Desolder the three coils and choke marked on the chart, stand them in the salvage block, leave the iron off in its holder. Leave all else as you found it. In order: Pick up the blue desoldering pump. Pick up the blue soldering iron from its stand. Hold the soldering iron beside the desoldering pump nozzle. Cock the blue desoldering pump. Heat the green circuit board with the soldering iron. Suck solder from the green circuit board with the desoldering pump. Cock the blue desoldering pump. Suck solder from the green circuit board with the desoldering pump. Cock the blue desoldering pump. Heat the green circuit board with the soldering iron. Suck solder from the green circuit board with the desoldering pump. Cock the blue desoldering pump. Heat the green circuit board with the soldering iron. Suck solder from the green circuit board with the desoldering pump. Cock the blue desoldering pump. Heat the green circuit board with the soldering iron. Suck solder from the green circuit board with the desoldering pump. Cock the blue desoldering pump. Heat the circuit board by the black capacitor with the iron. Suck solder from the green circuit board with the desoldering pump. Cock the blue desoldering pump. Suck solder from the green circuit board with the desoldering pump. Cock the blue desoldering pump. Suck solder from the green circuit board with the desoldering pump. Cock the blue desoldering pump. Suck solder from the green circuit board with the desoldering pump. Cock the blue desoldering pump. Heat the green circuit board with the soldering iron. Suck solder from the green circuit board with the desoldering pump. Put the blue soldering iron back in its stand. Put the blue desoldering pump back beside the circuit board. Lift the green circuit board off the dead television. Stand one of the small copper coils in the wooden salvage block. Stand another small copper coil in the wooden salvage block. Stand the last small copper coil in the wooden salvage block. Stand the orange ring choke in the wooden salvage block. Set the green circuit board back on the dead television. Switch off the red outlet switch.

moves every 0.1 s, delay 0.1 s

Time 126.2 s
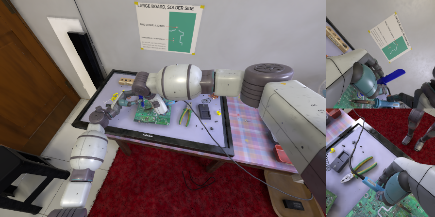C552 R501652379524569568528562427013t521542653i531575654m506575655e575569327 L463643381600497509509503400023t521463653i530417654m505422654e414650237 E500552

hold
hold
hold
hold
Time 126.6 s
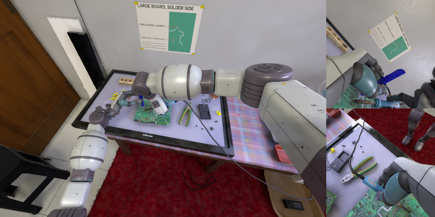C552 R501652379524569568528562427013t521542653i531575654m506575655e575569327 L463643381600497509509503400023t521463653i530417654m505422654e414650237 E500552

hold
hold
hold
hold
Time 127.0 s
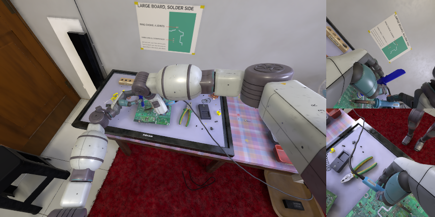C552 R501652379524569568528562427013t521542653i531575654m506575655e575569327 L463643381600497509509503400023t521463653i530417654m505422654e414650237 E500552

hold
hold
hold
hold
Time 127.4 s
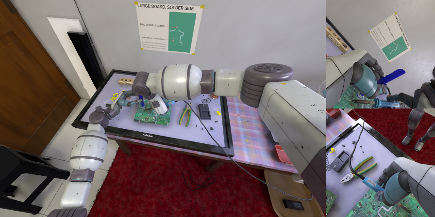C552 R501652379524569568528562427013t521542653i531575654m506575655e575569327 L463643381600497509509503400023t521463653i530417654m505422654e414650237 E500552

hold
hold
R504498499 L499503499
R508497499 L498506499
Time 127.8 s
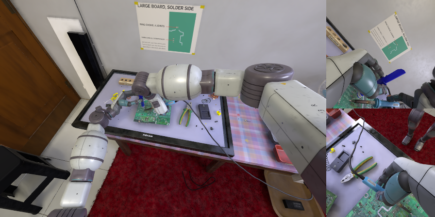C552 R501652379524569568528562427013t521542653i531575654m506575655e576569327 L463643381600497509509503400023t521463653i530417654m505422654e414650237 E500552

L498506499
R503499500
L500501500
R500500500
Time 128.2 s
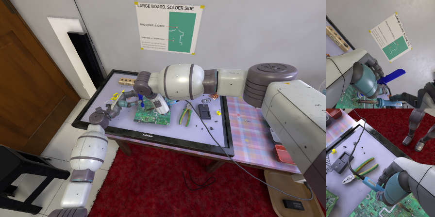C552 R503651379524569568528562427013t521542653i531575654m506575655e577568327 L462645381600497509509504400023t522463653i530417654m505422654e415650237 E500552

hold
hold
Lt501495499i499503500m500502499
Lt501490498i499507499m501504499
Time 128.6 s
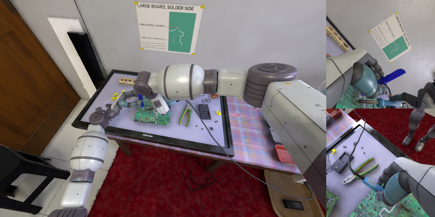C552 R503651379524569568528562427013t521542653i531575654m506575655e577568327 L462645381600497509509504400023t522463653i530417654m505422654e415650237 E500552

Lt501485496i499510498m501505498
Lm500506498
Lt501486496i500509498m500507498
hold
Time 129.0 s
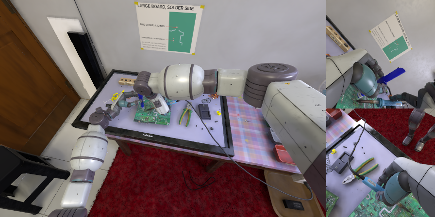C552 R503651379524569568528562427013t521542653i531575654m506575655e577568326 L462645381600497509509503400019t523460653i529419654m506423654e415650237 E500552

hold
R504495499 L500492500t500486496
R508490498e510491500 L500485500
R510487497e512489500 L500480500
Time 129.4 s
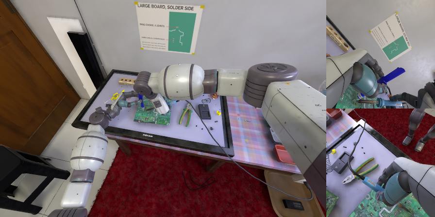C552 R504650378524569568528562427013t521542653i531575654m506576655e579567326 L462643381600497509509503400019t523461653i529420655m506423654e414650237 E500552

R508488496 L500482499
R505492498 L500489500
L500496500
R500500500
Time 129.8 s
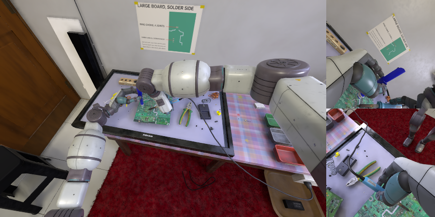C552 R507646377524569568528562427013t520542653i531575654m506576655e582565326 L462637381600497509509503400019t523461653i529420655m506423654e412649237 E500552

hold
hold
R515488489 L492495489498500499500
R527478477 L485491479496500499500
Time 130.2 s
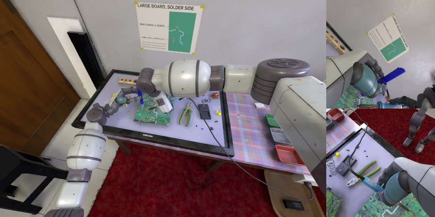C552 R507646377524569568528562427013t520542653i531575654m506576655e584564326 L462637381600497509509503400019t523461653i529420655m506423654e411649236 E500552

R528480462500501502500 L486492472491500500500
R516493452500502504500 L494497471486501500500
R506505446500503505500e524508488 L498503471482502499500
R501509444500503505500e520512488 L499505472481502499500
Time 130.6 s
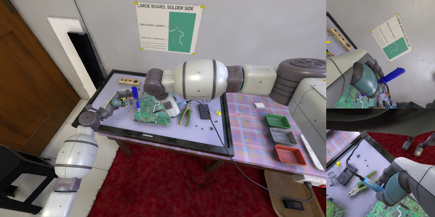C552 R515640364523570568525563427013t520542652i531574654m506576655e595563322 L458635372600498509509492401019t523461653i530420655m506423655e402648228 E500552

R500511442499503506500e518514488 L499505472481502499500
R501511441499503506500e517516487 L499504471481502500500t499486495
R501510441500503506500e515516487 L500504470481502500500
R501510442500503506500e513517487 L500504471481502500500
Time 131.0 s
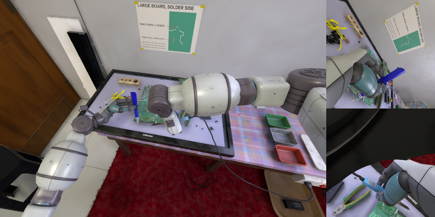C552 R516644338520572567516565426013t520542652i531574654m506577655e605569316 L457637358600499508507462408019t522460653i530420655m506423655e385640216 E500552

R501511442499503506500 L500505472481502499500
R501511442499503506500 L500505472481502499500
R500510442500503505500 L501506472481502500500
R499512443500503505500t502528489i498481492 L502508473481502500500
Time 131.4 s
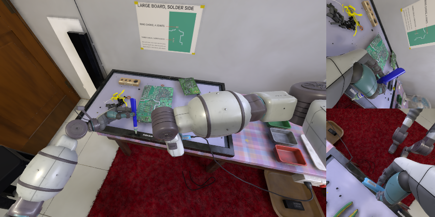C552 R516649315516573566508566425013t520542652i531574654m506577655e609577311 L457639347600499506505439421019t522460652i530420655m506423655e374633210 E500552

R494517449500503505500 L504511473481502500500
R487523457499503505500 L506514473481502499500
R479531466499503505500 L508518472481502499500
R472537473500502505500 L510523471481502499500
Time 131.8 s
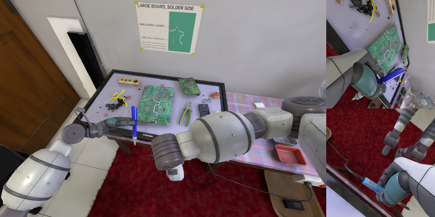C552 R513656296514574566500567425013t519542652i529575654m506576655e605590307 L459644336600500505503420440019t522460652i530420655m506423655e368629207 E500552

R468542477500502504500e472534495 L512527471481502500500
R467543478500502504500e470533493 L513528473481502500500
R467543479500502505500e472533490 L515529474481502500500
R468543479500501505500e474533488 L516530474481502500500
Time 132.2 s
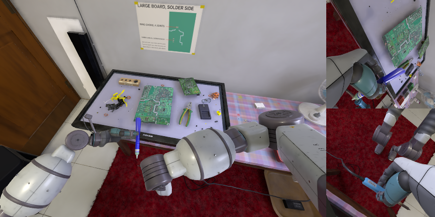C552 R500674286513574566494567426013t519542652i529574654m506576655e593604304 L464655324600500503501407463019t522460652i530420655m506423655e367628204 E500552

R473544483499501504500e478529487 L516530474482502500500
R478545489499500503500e482524487 L516529476484502500500
R485547496500500502500e487520487 L518527481488501500500
R490545501e491516489 L519526485492501500500
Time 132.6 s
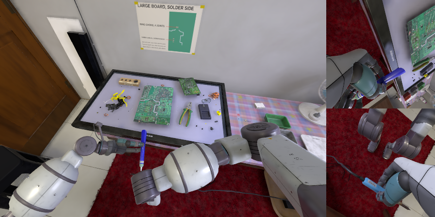C552 R490692280511575565490566426013t519542652i529574654m506576655e585615299 L471666314600499501500401486019t522460652i530420655m506423655e370629204 E500552

R496529510e497505496 L520524489496501500500
R499511520 L519522493
R500500528 L514520497
R501500528t504528489m500488495 L507517499
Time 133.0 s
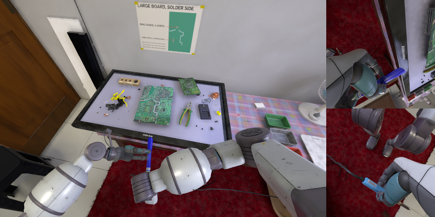C552 R488702285510575566489566426013t519542652i529574654m506576655e584615299 L478676310600499500499400491019t522460652i530420655m506423655e375634204 E500552

R501500519 L502510500
R501500508
L500500500500500501500
hold
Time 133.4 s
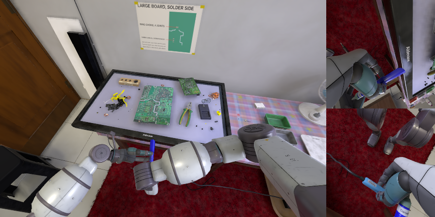C552 R488702292510575565489566426013t519542652i528575654m506576655e585613300 L480680310600499500499400491019t522460652i530420655m506423655e376634204 E500552

hold
R500500508 L500500503497500500500t499486496i500507498m500507496
R500500516 L499500505496501500500
R501500520 L499500507497501500500
